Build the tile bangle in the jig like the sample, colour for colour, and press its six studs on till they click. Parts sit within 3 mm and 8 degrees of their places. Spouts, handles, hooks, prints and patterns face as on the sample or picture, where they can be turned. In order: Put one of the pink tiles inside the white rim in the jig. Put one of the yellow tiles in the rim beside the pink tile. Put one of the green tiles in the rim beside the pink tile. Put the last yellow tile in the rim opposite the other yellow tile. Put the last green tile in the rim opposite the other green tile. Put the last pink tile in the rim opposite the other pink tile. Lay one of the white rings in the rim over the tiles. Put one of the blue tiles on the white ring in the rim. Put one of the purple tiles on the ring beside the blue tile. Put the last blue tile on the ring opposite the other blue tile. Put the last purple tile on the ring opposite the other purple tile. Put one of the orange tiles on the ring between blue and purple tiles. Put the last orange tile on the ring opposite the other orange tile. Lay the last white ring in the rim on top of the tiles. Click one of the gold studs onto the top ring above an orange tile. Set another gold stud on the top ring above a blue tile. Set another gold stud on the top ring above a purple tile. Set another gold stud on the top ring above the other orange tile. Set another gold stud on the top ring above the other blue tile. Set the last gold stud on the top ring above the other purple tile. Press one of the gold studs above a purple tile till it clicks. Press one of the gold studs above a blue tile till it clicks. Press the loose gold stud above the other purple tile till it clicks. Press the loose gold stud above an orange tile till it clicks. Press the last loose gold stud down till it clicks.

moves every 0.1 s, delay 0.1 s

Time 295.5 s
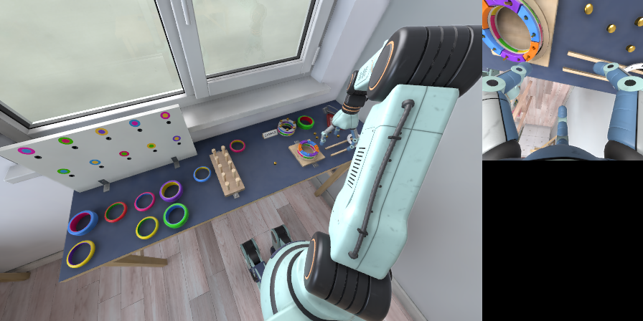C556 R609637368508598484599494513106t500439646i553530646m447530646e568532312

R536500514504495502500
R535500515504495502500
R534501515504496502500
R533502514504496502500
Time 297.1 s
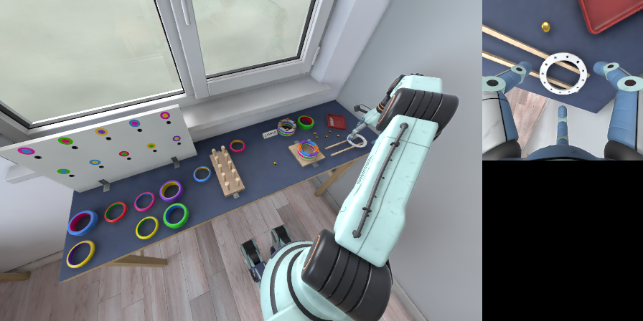C556 R650647384500600500595500530106t500439646i553530646m447530646e596561320

hold
hold
R500505500
R500511500500501500500
R500514500
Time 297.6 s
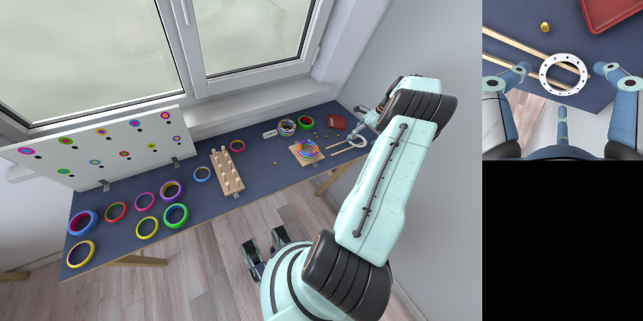C556 R650649385500600500595500530106t500439646i553530646m447530646e596561321

R500514500
R500513500
R500510500
hold
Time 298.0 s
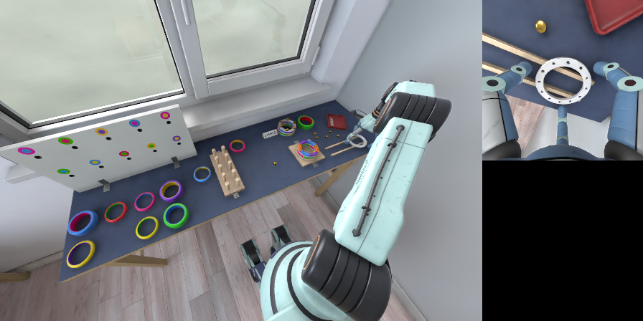C556 R650655385500600500596500529106t500439646i553530646m447530646e597564321

R500501500
hold
hold
Rt500514500i489494500m511494500
hold
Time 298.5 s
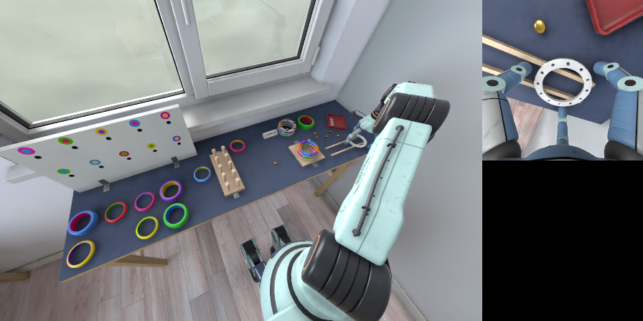C556 R650655385500600500596500529106t500439647i553530646m447530646e597565322

Ri489494500m511494500
Rt500494500i499499500m501499500
Rt500498500i493496500m507496500
Rt500504500i488493499m512493499
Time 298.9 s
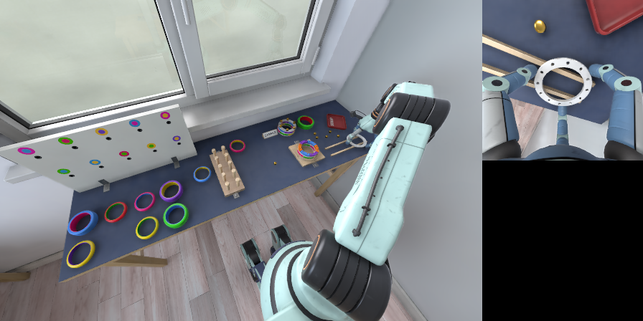C556 R650655385500600500596500529091t500446647i546526647m454526647e597565322

Rt500510499i485492498m515492498
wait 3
Rt500509500
hold
hold
R500493500
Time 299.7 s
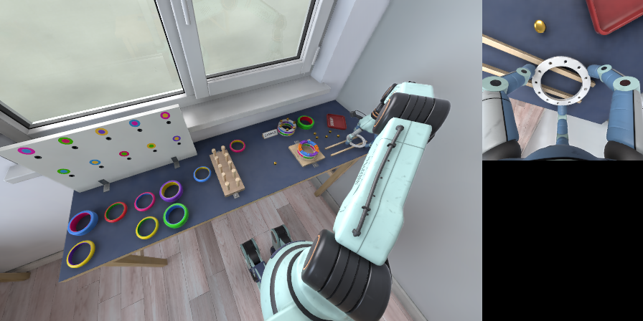C556 R650655385500600500596500529088t500446647i544525646m456525646e597565322

R499485500
R497478499
R494474498
R488472496
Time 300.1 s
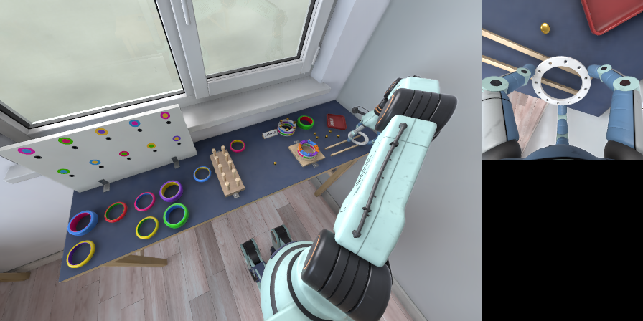C556 R649648384500600500596500529088t500446647i544525646m456525646e596561321

R480473494
R471477491
R464483488i487492499m513492499
R456490485
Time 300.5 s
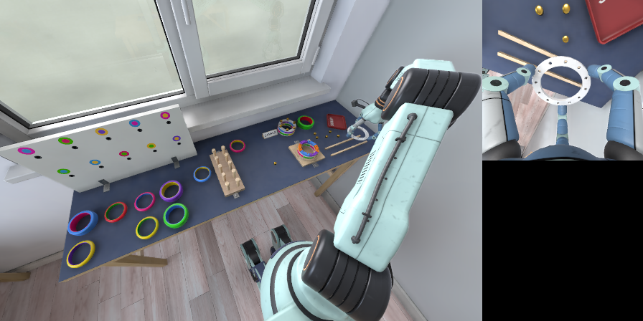C556 R639638381500600500596500529088t500446647i544525646m456525646e589549317

R451495484
R450498483
R449499483
R449500483
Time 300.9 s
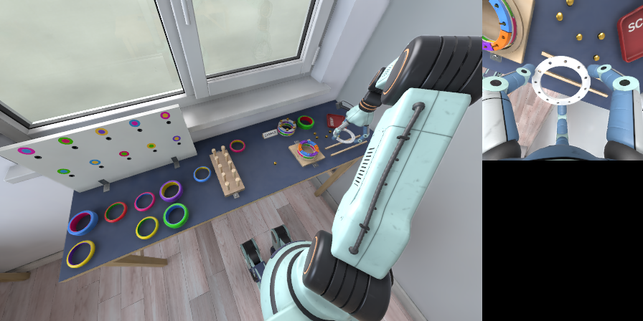C556 R617636374500600500596499529088t500446647i544524647m456524647e576534311

R449500483499499501500
R451501484
R455502485
R460505486
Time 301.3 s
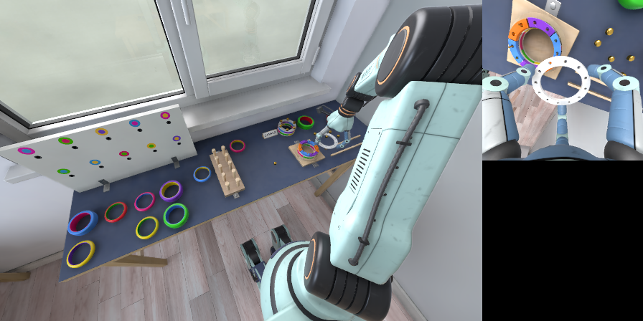C556 R595636367500600500595500530088t500446647i544524647m456524647e563525305

R466508489
R478510493
R489509496
R496506498
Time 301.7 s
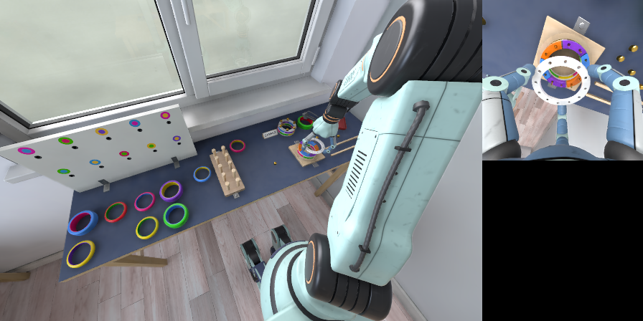C556 R583640363500600500595500530088t500446647i544524647m456524647e557521302

hold
hold
R500500501
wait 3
R500500501
R499500503
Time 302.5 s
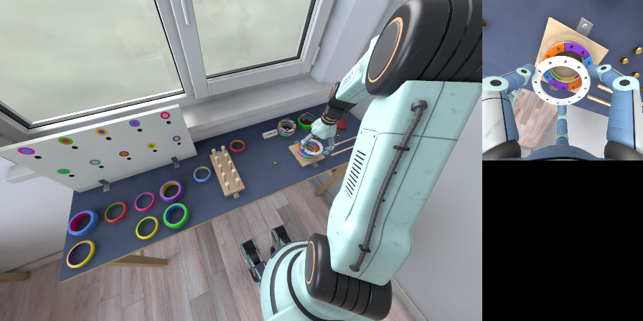C556 R582641363500600500595501530088t500446647i544524647m456524647e557522303

R499500505
R499501506
R499501505
R499501505501500499500i488492498m512492498
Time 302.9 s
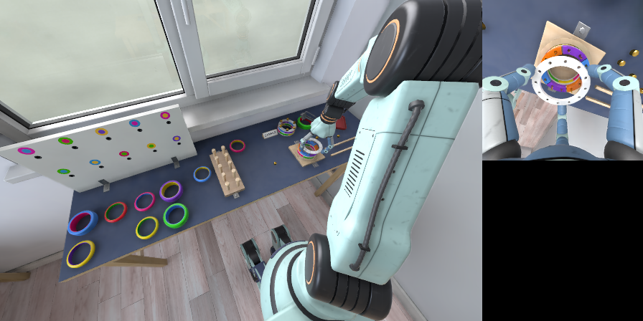C556 R582641365500600500595501530088t500446647i544524647m456524647e557523304

R499502504
R499502503
R499502503
R500502502
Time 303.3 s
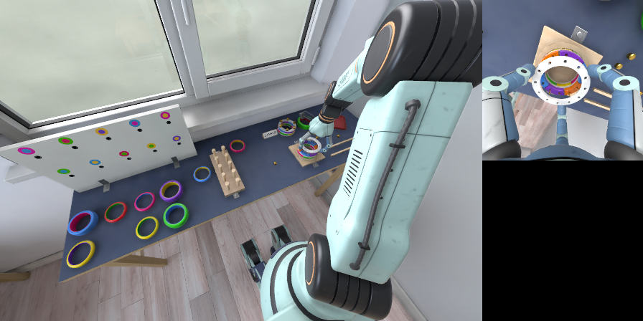C556 R581641367500600500595499530088t500445647i544524646m456524647e556523305

R500502501
R500503500
R500504500
R500505500
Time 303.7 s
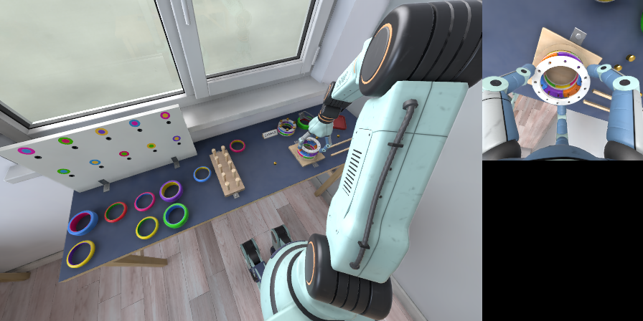C556 R581643368500600501595499530088t500445647i544524646m456524647e557524305

R500506500
R500506500
R500506500
R499506500
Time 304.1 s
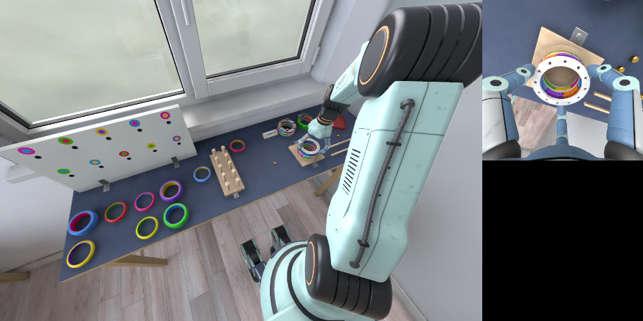C556 R581645368500600501595499530088t500445647i544524646m456524647e557525307

R500504500
R500502500
hold
hold
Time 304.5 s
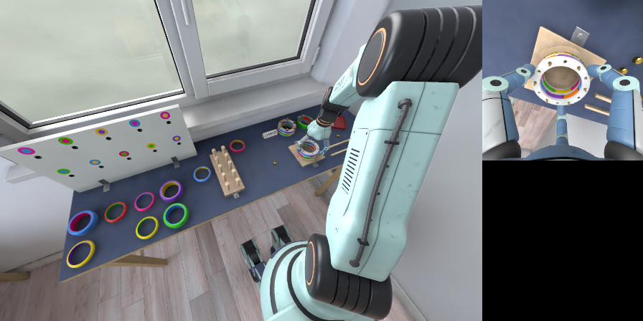C556 R581647368500600501595499530088t500445647i544524646m456524646e557526307

Rt500508500i490493499m510494499
Rt500503500i496497500m504497500
Rt500499500i501500500m499500500
Rt500497500i502501500m498501500
Rt500495500i504502500m496502500
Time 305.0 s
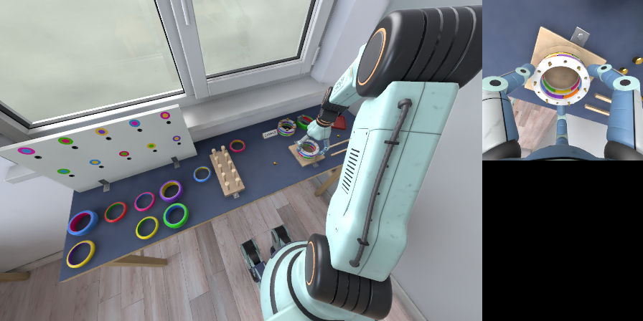C556 R581647368500600500595500530090t500444647i545524647m454524647e557526307

Rt500494500i507505500m493505500
Rt500498500m495505500
Rt500501500i503503500
hold
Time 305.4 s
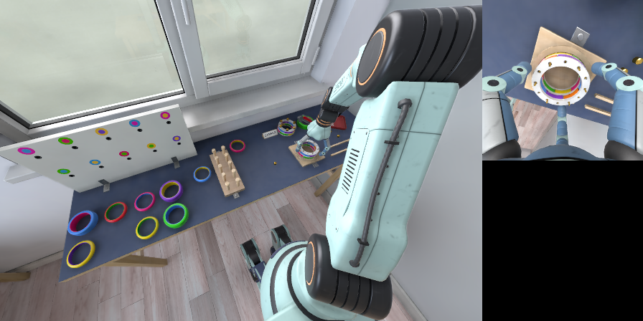C556 R581647368500600501595499530103t500439647i551529647m449529647e557526307

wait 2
R500495500
R500490500
R500488500
R500489500
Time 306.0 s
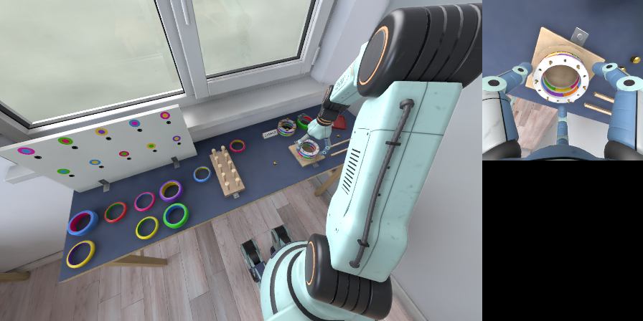C556 R581645368500600501595499530103t500441647i551529647m448530647e557525306

R500493500
hold
hold
R502499503500501500500t500505500i497499500m503498500
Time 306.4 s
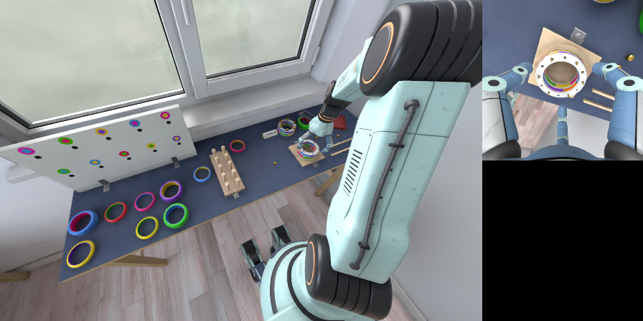C556 R581641368500600501595499530103t500441647i551529647m448530647e556524305

R504497505500503500500t500514500i489494500m511494500
R506496506500504500500
R507497508500504500500t500508500i490494500m511494500
R509498512500506500500i490494494m510494494
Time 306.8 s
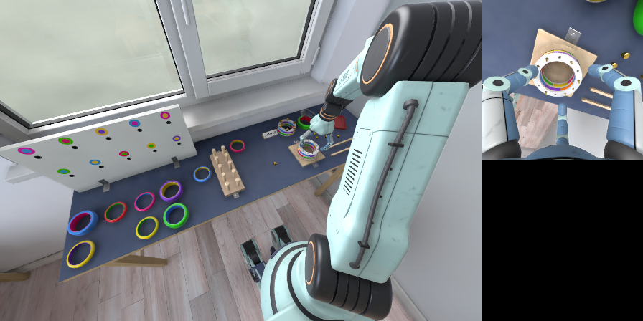C556 R583640369500600501596499527084t500452647i544525647m456525647e557524305

R512498516500509500500t500508494i490494490m510494490
R514499518500510500500t500511489i489494487m511494487
R515500518500510500500t500512488i490495491m510495491
R516501519500510500500t500511491i490495495m510495495
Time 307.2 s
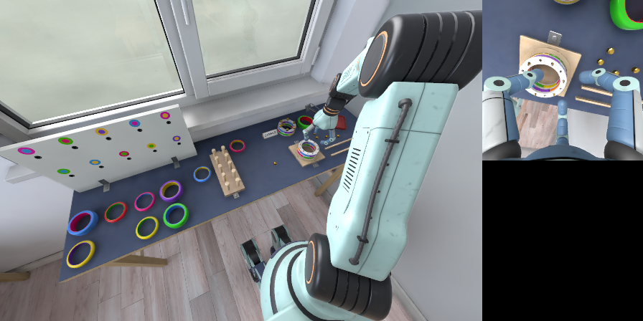C556 R588640376500600500599500515057t500461641i531517637m469517637e560528309

R516502519500511500500i491495499m509495499
R514504519500510500500t500505498i495497499
R513506517500509500500t500504499i496497500m504497500
R512509514500508500500t500506500i496497500m504497500
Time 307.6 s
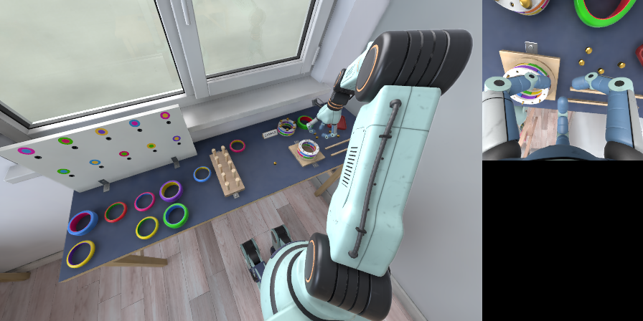C556 R595640384500600500600500499034t500472633i520512633m480512633e564534315

R511511513501507500500t500507500
R508512510501506500500
R506513507500504500500t500504500
R504514505500503500500t500500499i497498498m503498498
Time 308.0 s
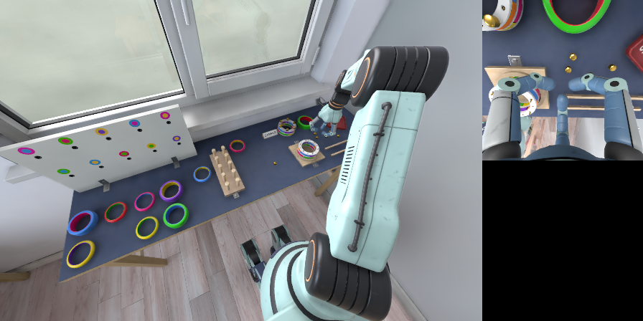C556 R599645389500600500599500488023t500479633i517509633m484509633e568541320

R503514504t500501500i499500500m500500499
R502511503500501500500t500501500
R501508502i501501501m499501501
R500506501
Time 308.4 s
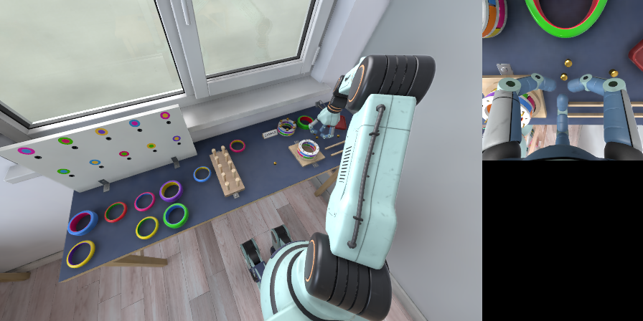C556 R601651391499600500599500485020t500481632i515509632m485509632e570545323

R500506500
hold
hold
R500500500
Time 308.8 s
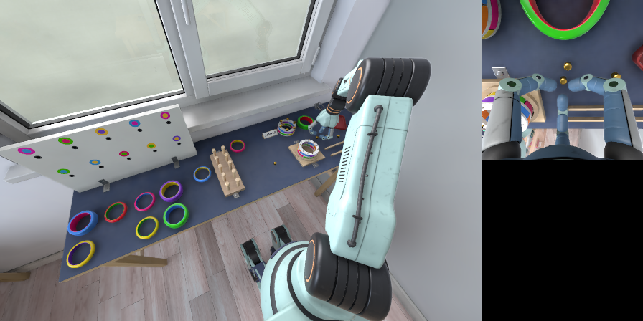C556 R601653391500600500599500485021t500481632i516509633m484509633e570546323

hold
hold
R500504500
R500508500
R500511501
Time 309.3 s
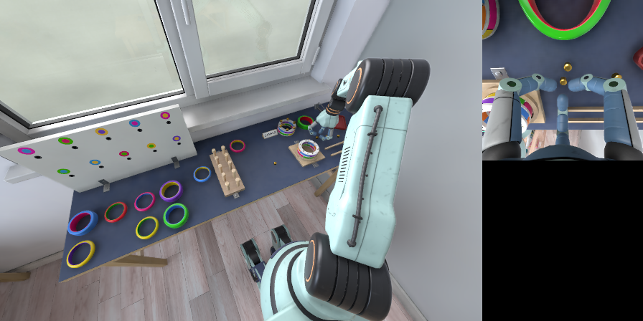C556 R601654391500600500599500485021t500481632i516509633m484509633e570547324

R500511501
R500509500
R500507500
R500504500
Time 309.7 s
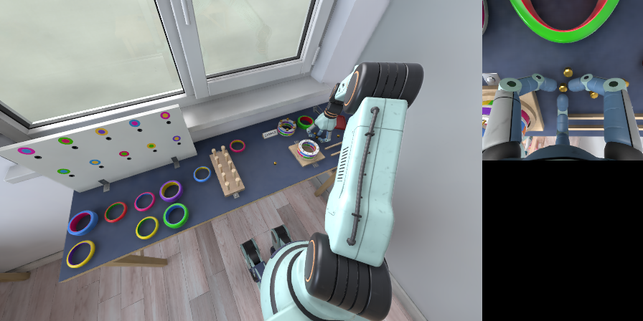C556 R601658392500600500599500485021t500481632i516509633m484509633e571549325

hold
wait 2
Rt500505500i496497500m504497500
hold
Rt500505500i495497500m505497500
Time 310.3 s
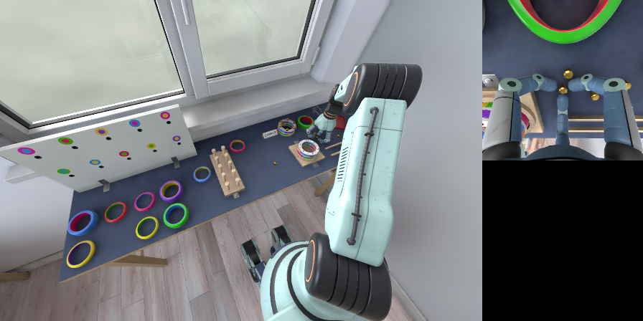C556 R601659392500600500599500485019t500482632i515509633m485509633e571549325

Rt500504500i495498500m505498500
Rt500504500i495498500m505498500
Rt500500499i498499498m502499498
Rt500502497i495497495m505497495
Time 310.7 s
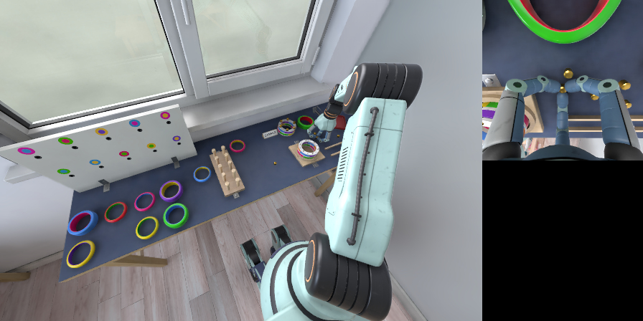C556 R601659392500600500599500485009t500488633i511506634m489506634e571549325

Rt500505495i492495492m508495492
Ri491495493m509495493
Rt500505497i492496495m508496495
hold
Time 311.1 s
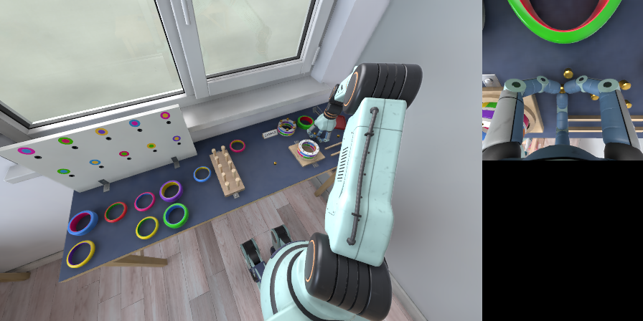C556 R601659392500600500599500485008t500488631i510505632m490505632e571549325

hold
R500493500
R500485500
R500479499
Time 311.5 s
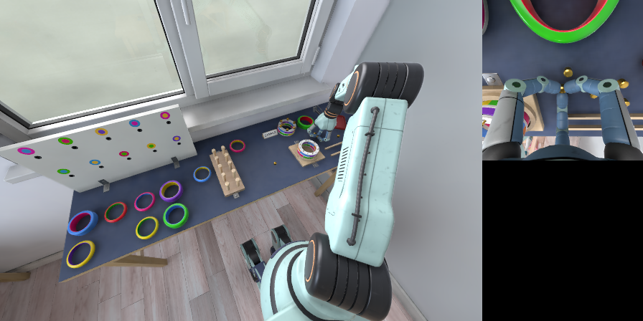C556 R601657392500600500599500485008t500488631i510505632m490505632e570549325

R499476498500501500500
R498473495500502500500
R496472490500502500500
R493473481500504500500
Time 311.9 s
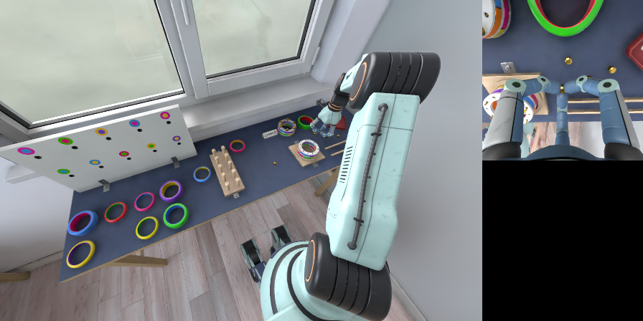C556 R600646390500600500599500483008t500488631i510505632m490505632e569543321

R489476471500506500500
R486485462499509500500
R484495456499510500500
R485504459499509500500
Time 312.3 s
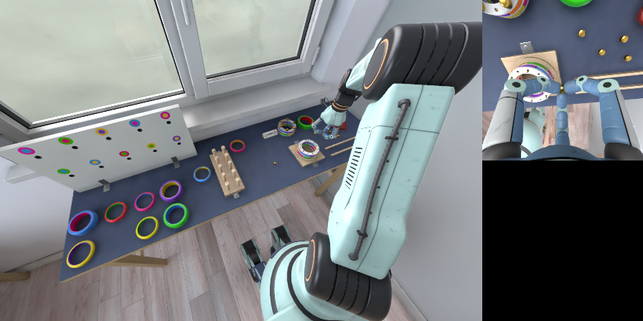C556 R595638376500600500596500473008t500488631i510505632m490505632e564530311

R487508466499508500500
R491510478499505500500
R496510490500502500500
R499507497
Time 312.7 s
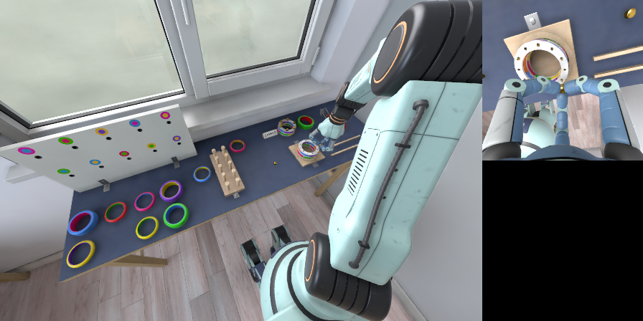C556 R590641364500600500593500463008t500488631i510505632m490505632e560523304

hold
hold
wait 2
R500501500
R500504501499500500500
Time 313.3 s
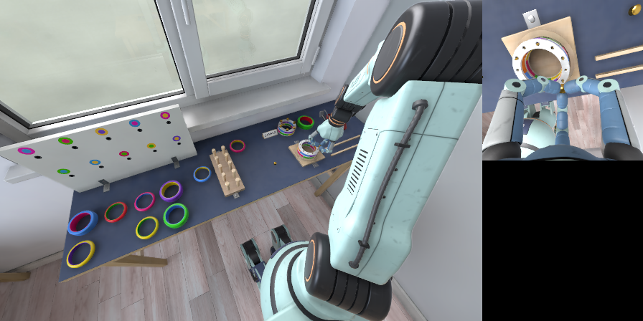C556 R590643363500600500593500463008t500488631i510505632m490505632e560523304

R500505501
R500505501t500504499i492495494m509496494
R500504500
R500504500
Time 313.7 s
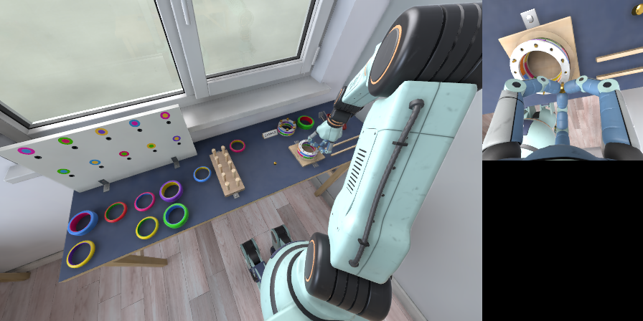C556 R590645363500600499593500463008t500488632i510505632m490506632e560524305

R500504500
R500505500t500505496m507495494
hold
R500500501
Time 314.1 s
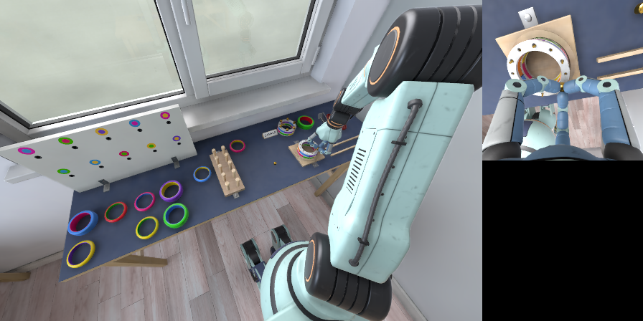C556 R590646363500600500593500463007t500488632i510505632m490506632e561525306

hold
hold
R499500500
hold
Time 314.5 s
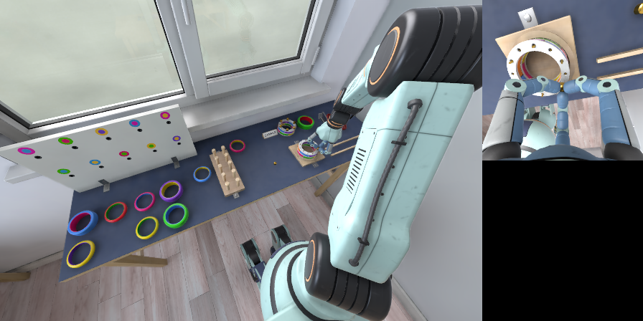C556 R590646363500600499593500463007t500488632i510505632m490506632e561525306

hold
R499499501t500504497i494497496m505495496
Rt500501499i498499499m502498499
R499499500t500499500i501501500m499501500
R500498500t500496500i503502500m497502500
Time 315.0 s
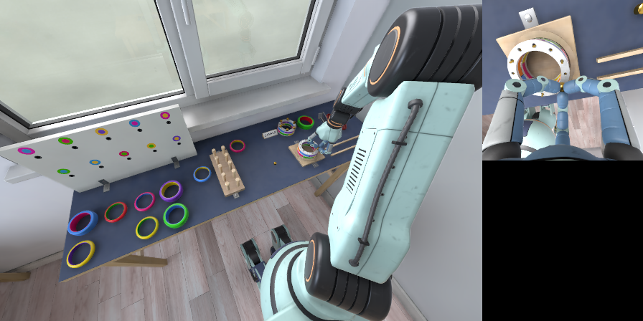C556 R590646363500600499593500463007t500488632i510505632m490506632e561525306

R500494502t500494500i505503500m495503500
R501489505i505503500m495503500
R504487515500499501500i504502501
R508489528500498501500i502502501m498501501
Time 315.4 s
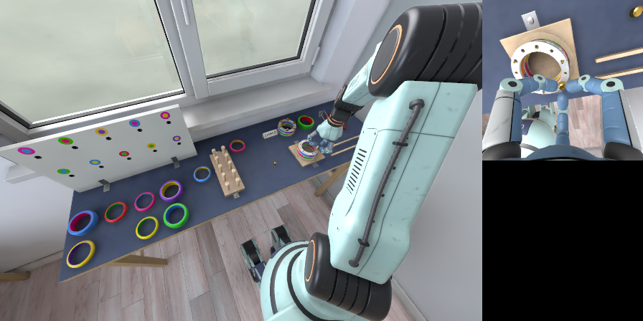C556 R590643364500600500593500463017t500482632i514507632m486509632e560524305

R511493538500498500500
R511497542500497500500
R511501543501497500500
R512506542501497500500
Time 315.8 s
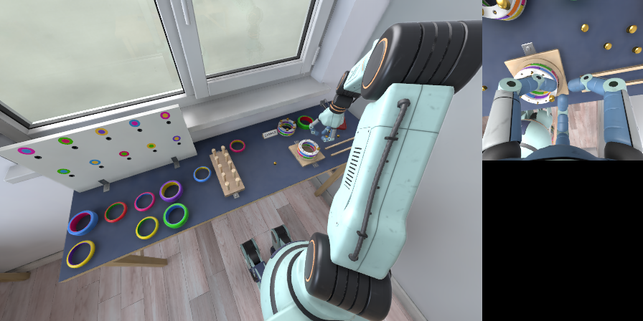C556 R595639379499600499594500467021t500482632i515509632m484510633e564531313

R510512537501497500500
R508518530
R506522520501499500500
R503524512501499500500
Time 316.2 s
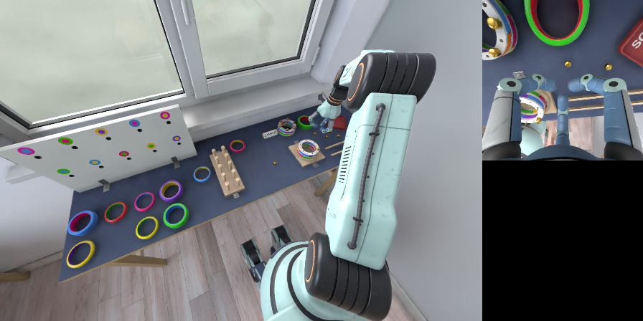C556 R599644395499600499595501470021t500482632i516509632m484510633e569545323

R501519506
R500513502
R500506500
R500502500
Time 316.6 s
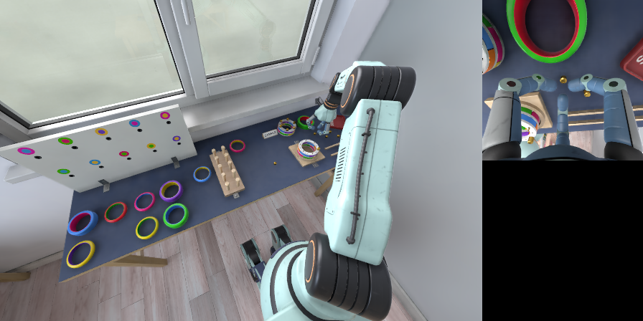C556 R600652399499600500596501471021t500482632i516509632m484510633e570552327

hold
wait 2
R500504500
R500509501
R500511501
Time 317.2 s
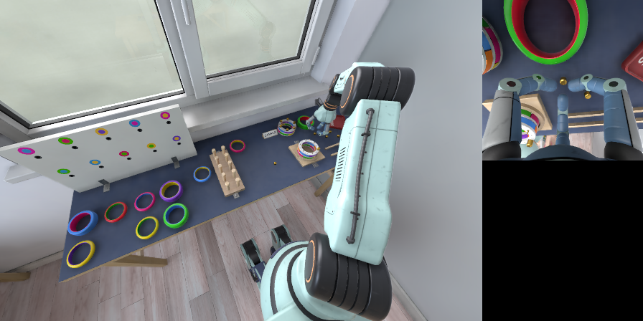C556 R600653399499600500596501471021t500482632i516509632m484510633e570552327

R500511500
R500509500
R500507500
R500504500
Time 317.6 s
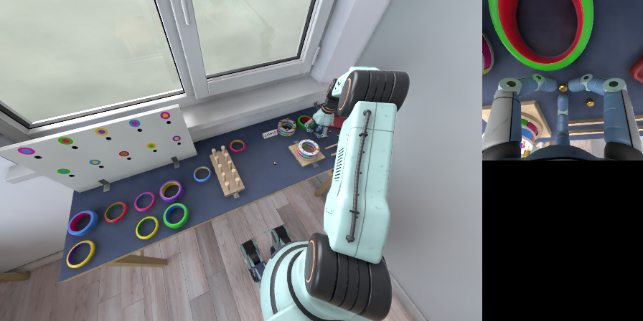C556 R600658399499600500596501471021t500482632i516509632m484510633e571554328

hold
hold
hold
Rt500505501i496497500m504497500
hold
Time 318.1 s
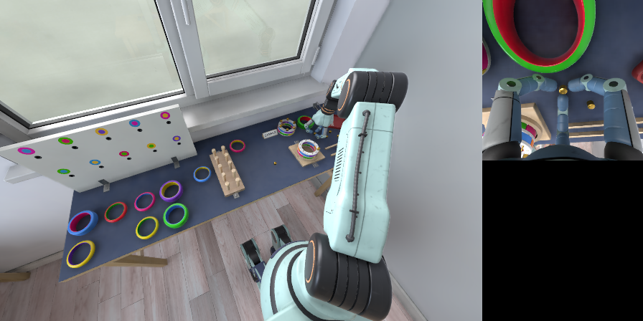C556 R600659399499600500596501471021t500482632i515509632m484510633e571555328

Rt500505500i496497500m504497500
Rt500505500i496498500m505497500
Rt500504500i496498500m505497500
Rt500500499i498499499m502499499
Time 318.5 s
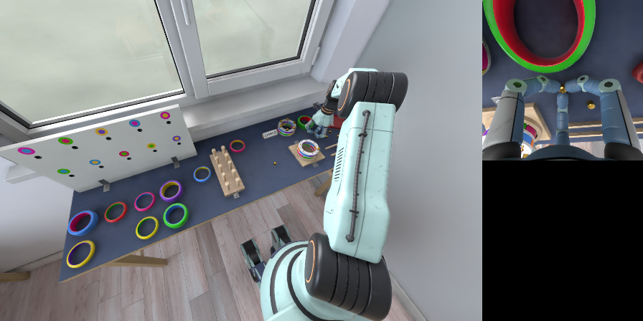C556 R600659399499600500596501471009t500488633i511506633m489506633e571555328

Rt500502497i495497496m505497495
Rt500505495i492495493m508496492
Rt500506496i491495493m509495493
Ri492496494m507496495
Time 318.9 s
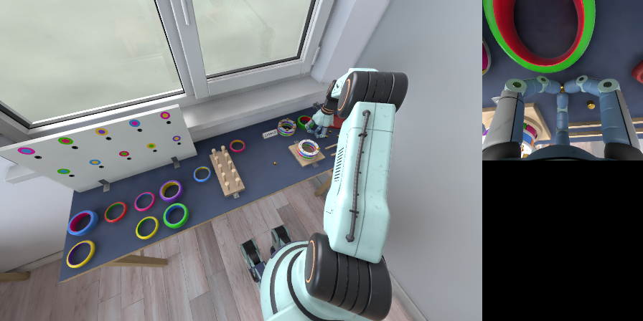C556 R600659399499600500596501471007t500488632i510505632m490505631e571555328

hold
hold
R500494500
R500486500
